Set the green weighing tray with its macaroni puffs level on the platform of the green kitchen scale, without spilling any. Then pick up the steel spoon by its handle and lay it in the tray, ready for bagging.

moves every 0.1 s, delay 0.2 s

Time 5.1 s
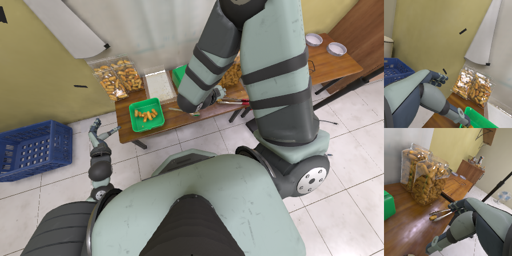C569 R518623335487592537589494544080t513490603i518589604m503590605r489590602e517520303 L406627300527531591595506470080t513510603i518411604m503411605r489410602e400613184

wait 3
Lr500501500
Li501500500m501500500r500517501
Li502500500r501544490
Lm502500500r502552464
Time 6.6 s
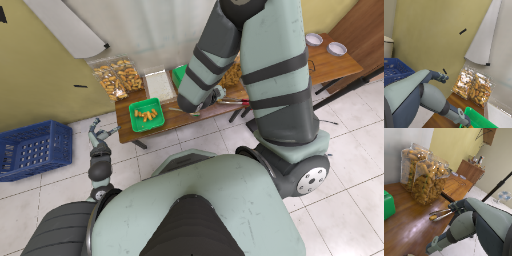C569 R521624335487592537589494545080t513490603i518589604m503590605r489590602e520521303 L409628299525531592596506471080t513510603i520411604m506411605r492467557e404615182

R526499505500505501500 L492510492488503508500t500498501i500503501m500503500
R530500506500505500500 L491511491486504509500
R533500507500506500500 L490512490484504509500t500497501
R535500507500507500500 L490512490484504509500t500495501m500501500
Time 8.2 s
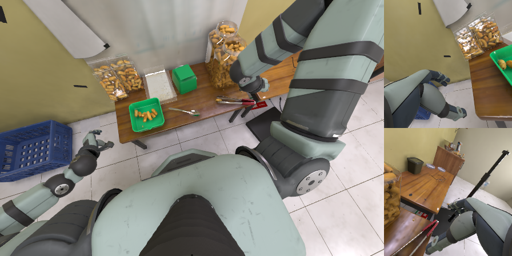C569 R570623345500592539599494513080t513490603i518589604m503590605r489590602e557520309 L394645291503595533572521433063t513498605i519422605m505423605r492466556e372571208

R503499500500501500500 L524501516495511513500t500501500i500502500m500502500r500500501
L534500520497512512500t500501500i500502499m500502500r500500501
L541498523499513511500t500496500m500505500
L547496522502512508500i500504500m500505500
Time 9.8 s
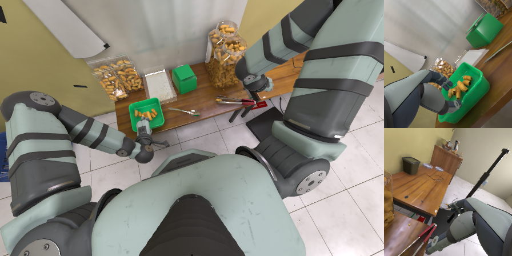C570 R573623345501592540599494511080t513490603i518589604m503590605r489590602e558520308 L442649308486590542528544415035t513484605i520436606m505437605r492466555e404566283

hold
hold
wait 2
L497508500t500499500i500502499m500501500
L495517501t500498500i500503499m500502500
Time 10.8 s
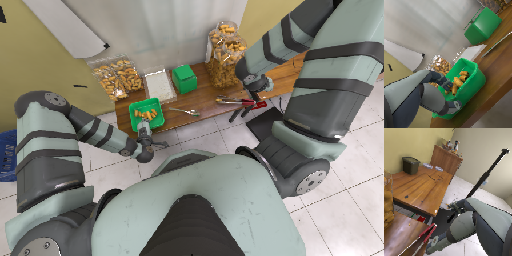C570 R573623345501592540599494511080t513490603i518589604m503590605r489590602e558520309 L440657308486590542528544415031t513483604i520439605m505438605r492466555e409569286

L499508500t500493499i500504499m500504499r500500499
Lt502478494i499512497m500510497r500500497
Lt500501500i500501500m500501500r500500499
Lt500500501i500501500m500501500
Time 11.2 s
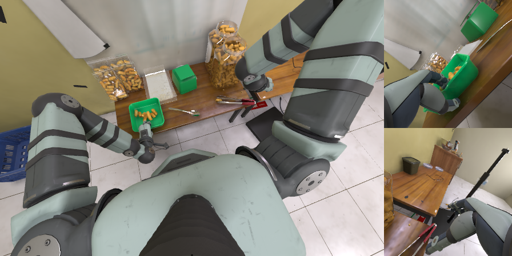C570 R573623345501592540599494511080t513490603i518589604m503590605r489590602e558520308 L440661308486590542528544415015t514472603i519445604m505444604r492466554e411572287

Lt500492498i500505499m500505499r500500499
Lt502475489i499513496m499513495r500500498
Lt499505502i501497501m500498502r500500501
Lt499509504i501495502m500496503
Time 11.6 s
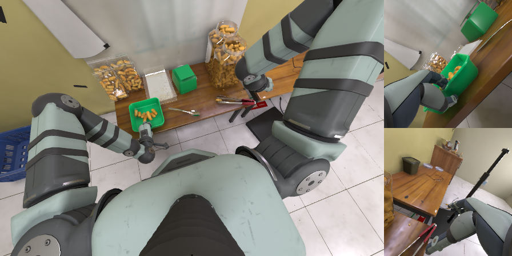C570 R573623345501592540599494511080t513490603i518589604m503590605r489590602e558520309 L440661308486590542528544415000t514463600i519451603m505451602r492466553e411572287

Lt501496499i499503499m500503499r500500501
Lt503475488i498513495m500513494r500500498
L500500499t504470483i498517494m499516492
Lt499503502i500497501m500499501r500500501
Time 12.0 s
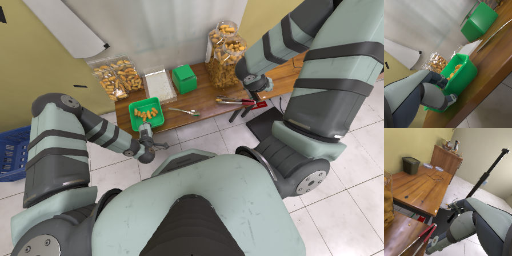C570 R573623345501592540599494511080t513490603i518589604m503590605r489590602e558520309 L440661308486590542528544415000t514463601i519451603m505451603r492466554e411572287

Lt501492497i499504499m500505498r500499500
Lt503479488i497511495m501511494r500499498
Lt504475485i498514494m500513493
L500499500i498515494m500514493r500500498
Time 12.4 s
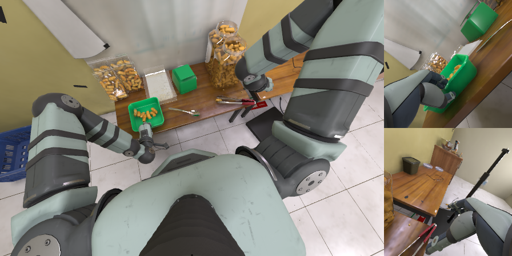C570 R573623345501592540599494511080t513490603i518589604m503590605r489590602e558520309 L440661308486590542528544415000t514462601i519451604m504451603r492466553e411572287

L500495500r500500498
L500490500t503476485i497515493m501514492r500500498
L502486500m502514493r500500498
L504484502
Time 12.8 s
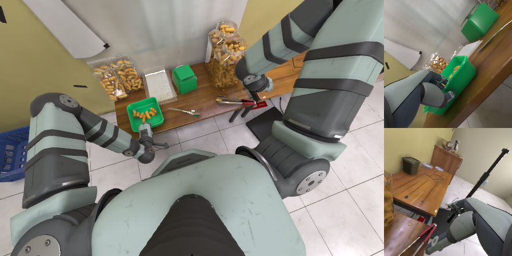C570 R573623345501592540599494511080t513490603i518589604m503590605r489590602e558520309 L440660308486590542528544415000t514461601i519451604m502453603r492465550e410571286

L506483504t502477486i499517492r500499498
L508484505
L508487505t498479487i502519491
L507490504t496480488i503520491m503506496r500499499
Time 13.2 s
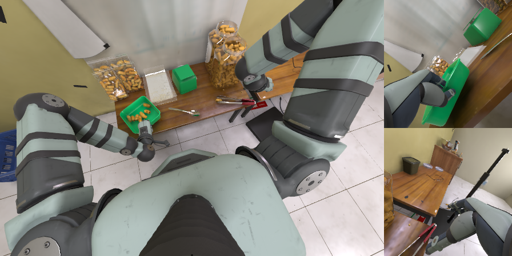C570 R573623345501592540599494511080t513490603i518589604m503590605r489590602e558520308 L442654310486590542528544415000t517459600i513450604m501457602r492465548e406569284

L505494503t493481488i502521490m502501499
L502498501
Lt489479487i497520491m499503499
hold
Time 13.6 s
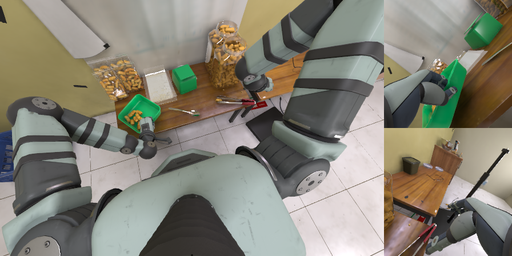C570 R573623345501592540599494511080t513490603i518589604m503590605r489590602e558520309 L445650311486590542529544415000t523459600i520450605m505459601r492464547e403570282

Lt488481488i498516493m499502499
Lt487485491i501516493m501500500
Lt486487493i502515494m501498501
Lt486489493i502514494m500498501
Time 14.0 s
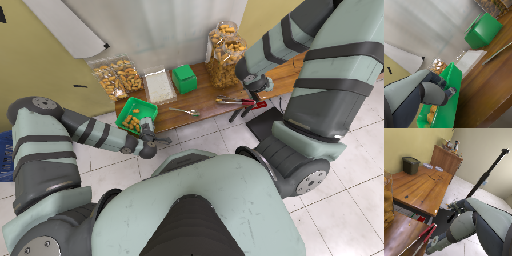C570 R573623345501592540599494511080t513490603i518589604m503590605r489590602e558520309 L444650312486590542528544415000t521458600i516449605m504460601r492464547e403570282

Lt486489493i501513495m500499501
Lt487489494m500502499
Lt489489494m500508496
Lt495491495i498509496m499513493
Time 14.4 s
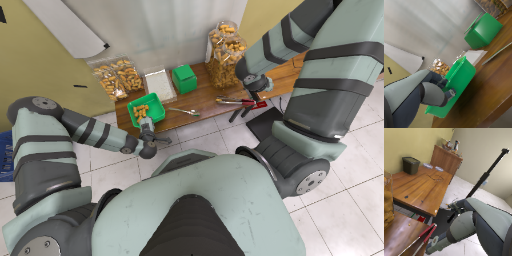C570 R573623345501592540599494511080t513490603i518589604m503590605r489590602e558520309 L444650312486590542528544415000t511460601i520452604m505449606r492464547e403570282

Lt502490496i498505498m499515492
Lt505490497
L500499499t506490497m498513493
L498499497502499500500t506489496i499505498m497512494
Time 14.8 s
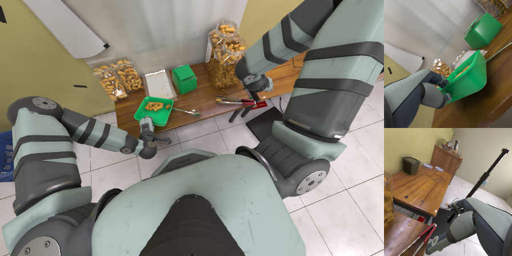C570 R573623345501592540599494511080t513490603i518589604m503590605r489590602e558520309 L444650312486590542528544415000t505460600i519456603m507451606r492464547e403570282

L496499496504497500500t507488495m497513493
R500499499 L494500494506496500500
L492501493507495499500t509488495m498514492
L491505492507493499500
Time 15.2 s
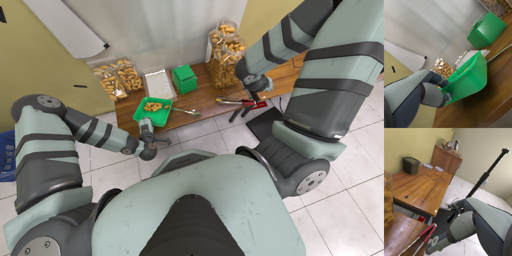C570 R573623345501592540599494511080t513490603i518589604m503590605r489590602e558520308 L443650310485588546531548418000t505460601i519455603m506450606r492464547e406569284

L491511492506492500500t510488496
L492514494503493500500
L495515496501495500500t511488495m497515491
L497514498500496500500
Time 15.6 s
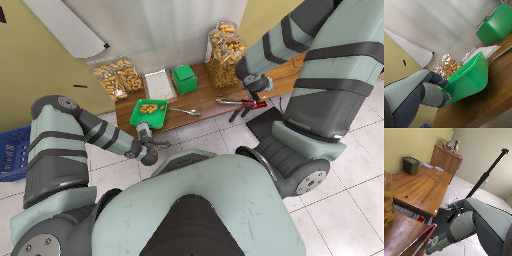C570 R573623345501592540599494511080t513490603i518589604m503590605r489590602e558520308 L439654307481584551540554426000t506461601i519455603m507450606r492464547e410575286

L498512499499498500500t512487495
L499509499498499500500
L500506499t512486494i499507497
L500503500
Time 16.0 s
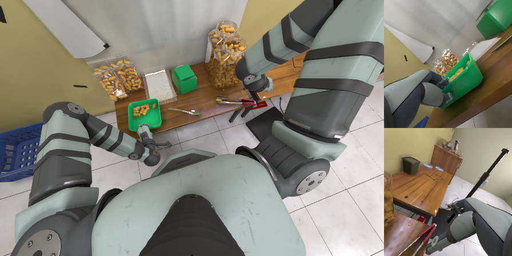C570 R573622345501592540599494511080t513490603i518589604m503590605r489590602e558520308 L438660307479585549543553427000t508462602i519454604m504451605r492464547e409580285

Lt513485493i498508497m500514492
hold
hold
hold
Lt507493497i499504498m500508496
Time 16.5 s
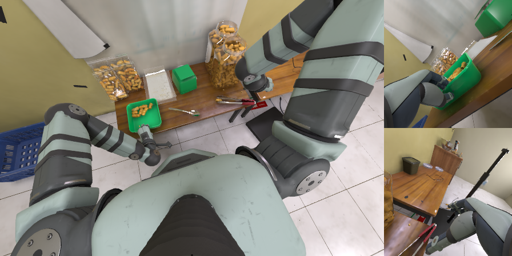C570 R573623345501592540599494511080t513490603i518589604m503590605r489590602e558520309 L438661307479585548543553426000t508463602i520452605m505450606r492464547e409581285

Lt499500500i501500500m499500500
Lt500501500i500499500m500499500
hold
Lt501501500i500499500m500500499
L500500499t501501500i500499500m500499500
Lt501506500i500495500m499495499
Lt503514501i500491500m500491499r500501504
Lt503514502i500491501r500503505
Lt503510502m500497501r500502506
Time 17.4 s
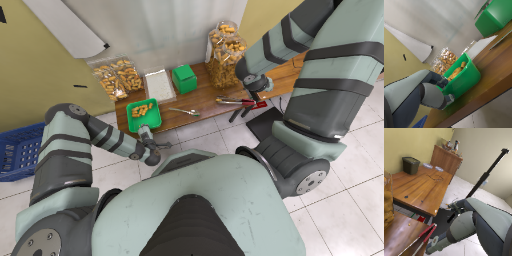C570 R573623345501592540599494511080t513490603i518589604m503590605r489590602e558520308 L438661307478585548543553426011t509469603i519447605m505444605r492464548e410581285

Li500498500r500501504
Lm500501500r500500503
Lt501501500r500500502
hold
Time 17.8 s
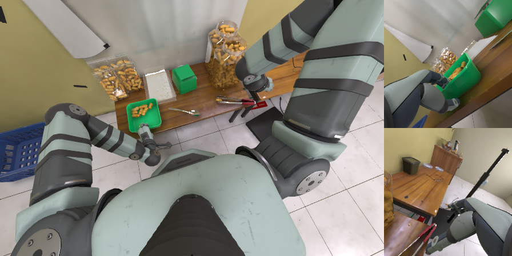C570 R573623345501592540599494511080t513490603i518589604m503590605r489590602e558520308 L438661307478585548543553426025t512479605i520441605m505441606r492466554e410581285

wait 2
L497500500499504500500
L493500499498508501500m500501500
L491500499497510501500t500496499
L490501499497510501500t501492499i500503500m500503499r500500499
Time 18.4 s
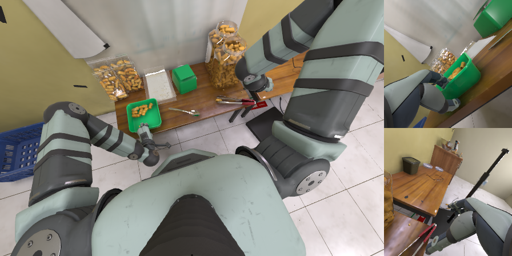C570 R573622345501592540599494511080t513490603i518589604m503590605r489590602e558520308 L437661307480585548539552424026t513480604i520441605m505441605r492466555e410580285

L491501498497509501500t500501500i500499500m501500500r500500501
L492500499497507501500t500503500i500501500r500500501
L495500499499504501500t500504501m500499501
L498500499
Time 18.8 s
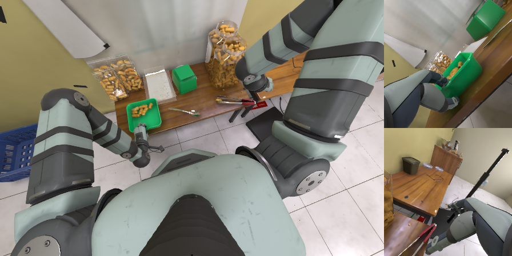C570 R573623345501592540599494511080t513490603i518589604m503590605r489590602e558520308 L434662306486587547527549417021t513477604i520442605m505443605r492466555e416571289

hold
Lt500498500m500502500
Lt500494500i500504501m500506500
hold
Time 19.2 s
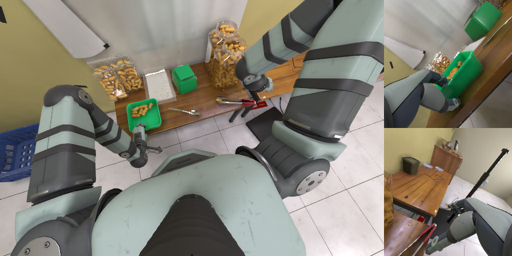C570 R572623345501592540599494511080t513490603i518589604m503590605r489590602e558520308 L433662306486587547525549416023t513479605i520443605m505443606r492466556e419569290

Lt500495500i500505500m500506500
Lt500495500i500506500m500506500
Lt500495500i500507500m500506500
Lt500495500i500506500m500506500
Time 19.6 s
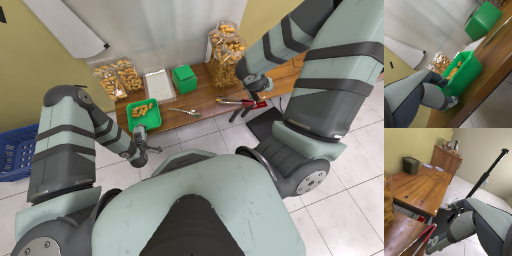C570 R573623345501592540599494511080t513490603i518589604m503590605r489590602e558520308 L433662306486587547525549416010t513472605i520448606m505450606r492466556e419569290

Lt500495499i500507499m500506499
L500499500t500495499i500506499
L500496500t500494498i499504499m500504498r500500499
L500491500t501483493i498508496m499508495r500500498
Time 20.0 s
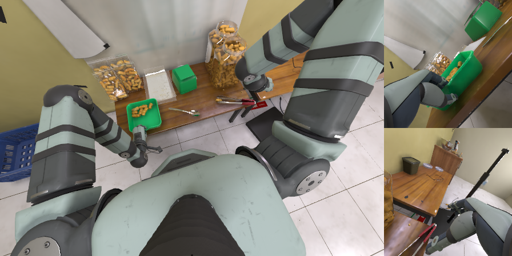C570 R573623345501592540599494511080t513490603i518589604m503590605r489590602e558520308 L433662306486587547525549416001t513468605i520455606m505455606r492466556e419569290

L501487500500500500500t503473487i497512494m499512493r500500497
L502484501t504471485i497513493m499513492
L503483502m500514492r500500498
L504483502r500500498
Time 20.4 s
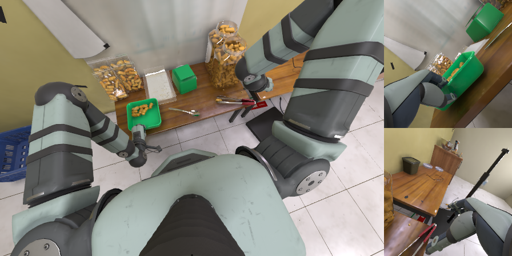C570 R573623345501592540599494511080t513490603i518589604m503590605r489590602e558520308 L433657306486587546525548416000t512467604i521457605m502456605r492466553e417565290

L505486502r500500498
L505489503
L503493502i494511495m498515490r500500498
hold
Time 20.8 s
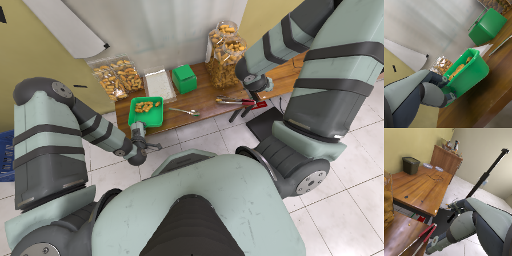C570 R573623345501592540599494511080t513490603i518589604m503590605r489590602e558520308 L435651308486587546525548416000t512467604i523458604m506455606r492466551e414560288

hold
Lt505473485m498516490r500499498
L500499500
L504495502t506473486i493512494
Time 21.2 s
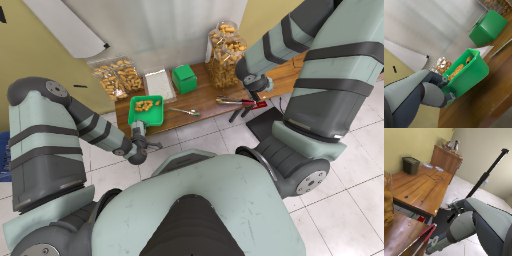C570 R573623345501592540599494511080t513490603i518589604m503590605r489590602e558520308 L435650308486587546525548416000t512466604i523458605m506455606r492466549e413560288

L509491506501498500500
L515486509501497500500r500499499
L519482512501497500500
L524477516502497499500
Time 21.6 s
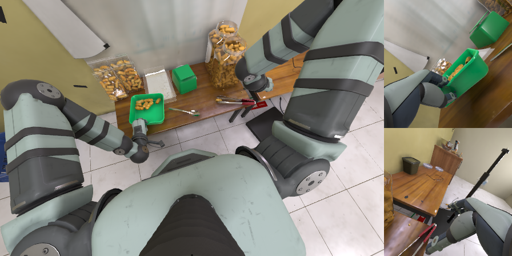C570 R572623345501592540599494511080t513490603i518589604m503590605r489590602e558520308 L439647310485587546527549417000t513467604i522458605m506455606r492465548e407561285

L528474519502496499500
L531473523502495500500
L533475525502494500500
L535478527502494500500
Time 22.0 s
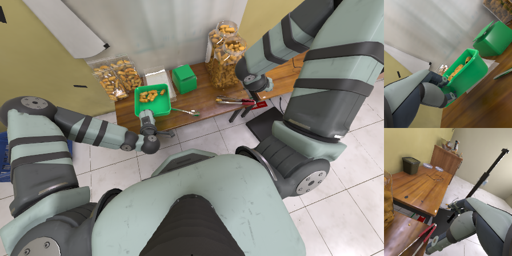C570 R573622345501592540599494511080t513490603i518589604m503590605r489590602e558520308 L450636319482587547533550420000t513467604i522458605m506455606r492464547e401572281

L536480529502494500500t507472485i494513493
L536484531502494500500
L536488533502494499500
L535493534503495499500
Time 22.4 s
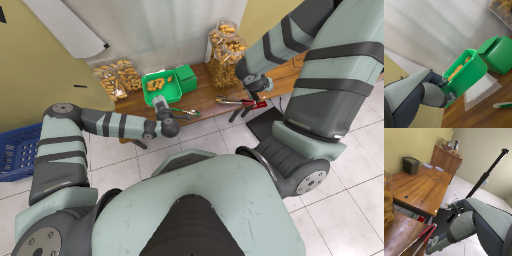C570 R573623345501592540599494511080t513490603i518589604m503590605r489590602e558520308 L466628332478586546541551424000t513466604i519457605m506456605r492464547e413583286

L533495535503495500500t505473486m498513492
L530498535502495500500
L527500534502495499500m499509494
L523502531502496499500
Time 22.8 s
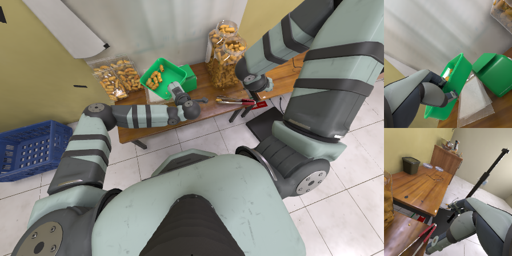C570 R572623345501592540599494511080t513490603i518589604m503590605r489590602e558520308 L480627347474585545548552429000t516466604i518454605m505459604r492464547e430590290

L519503528502497500500
L515504525502498500500t502473486i498517492
L512504521502498500500
L509503516
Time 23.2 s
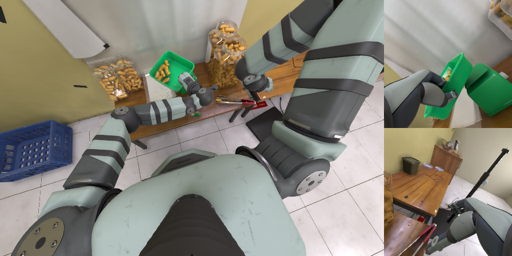C570 R572623345501592540599494511080t513490603i518589604m503590605r489590602e558520308 L488628359472585545552553433000t516466604i518454606m503459604r492464547e445595290

L507501511t501474486
L503500506501500500500
hold
hold
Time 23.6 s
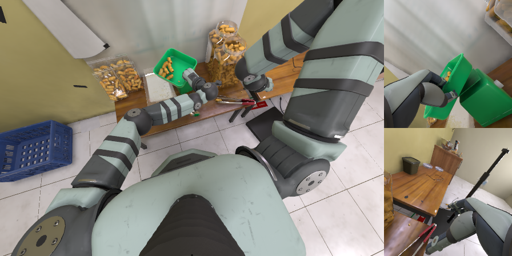C570 R572623345501592540599494511080t513490603i518589604m503590605r489590602e558520308 L491630365472585545553553434000t515466604i518454606m503459604r492464547e452596289

hold
Lt500474486
hold
L499498498
hold
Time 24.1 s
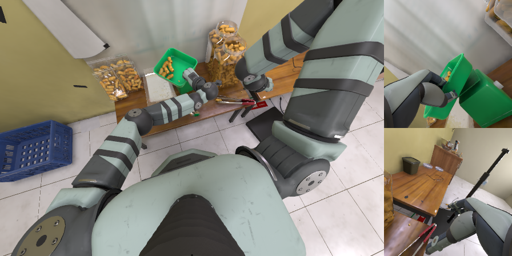C570 R572623345501592540599494511080t513490603i518589604m503590605r489590602e558520308 L491630365472584546553553434000t515466604i518454606m503459604r492464547e452596289

hold
Lt499474487m501509495
hold
hold
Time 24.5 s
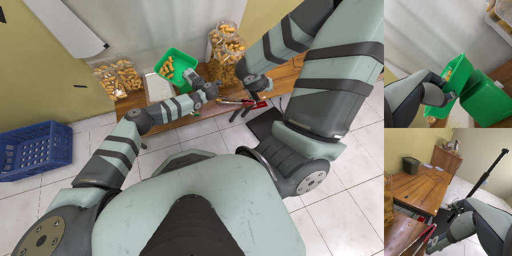C570 R572623345501592540599494511080t513490603i518589604m503590605r489590602e558520308 L491629365472584546553553434000t514466604i518454606m503459604r492464547e452596289

L500499499500502500500
L500500499500504500500
L499500499500506500500
L499501499500509500500
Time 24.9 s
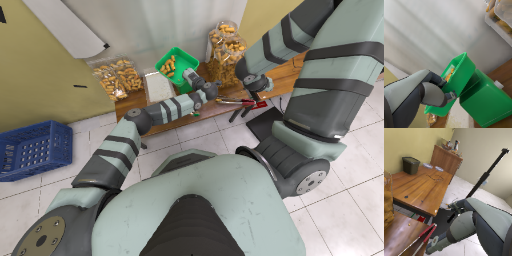C570 R572623345501592540599494511080t513490603i518589604m503590605r489590602e558520308 L491630365473585546552553433000t513466604i518454606m504458605r492464547e451596289

L499501499499511501500
L500501498499512501500t499474486
L500501498499512500500
L499501499499512499500
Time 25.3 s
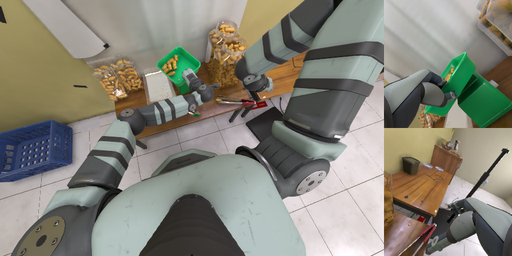C570 R572623345501592540599494511080t513490603i518589604m503590605r489590602e558520308 L491630365479585548542553426000t513466604i518454606m504458605r492464547e443597289

L499501499499512500500
L499502499500512500500
L499503499499511501500t500475487m500512493
L499503499497509502500
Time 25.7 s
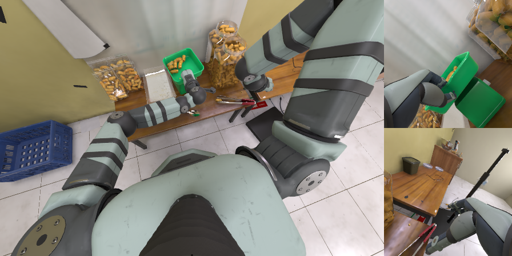C570 R572623345501592540599494511080t513490603i518589604m503590605r489590602e558520308 L491631364488586550528551419000t512466604i518455605m504456605r492464547e435599287

L499503500496506503500
L500503500496504504500m497512494
L501503500497502505500
L502502500498500504500t503475487i499513494m496514492
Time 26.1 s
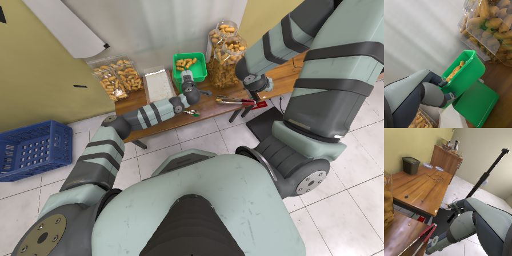C570 R572623345501592540599494511080t513490603i518589604m503590605r489590602e558520308 L491633364491588547516548414000t510465604i518457605m508455606r492464547e432602285

L501500500499500502500
hold
Lt506474487
hold
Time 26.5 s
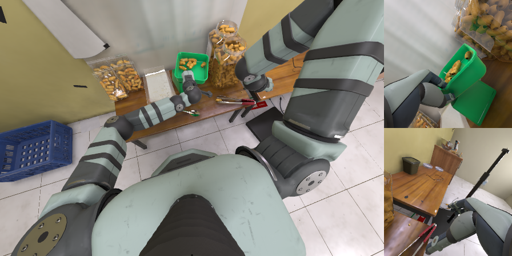C570 R572623345501592540599494511080t513490603i518589604m503590605r489590602e558520308 L492634365487589544513546412000t508466604i515458604m506456606r492464547e434602286

hold
hold
Lt507473486
L500500500500499500500
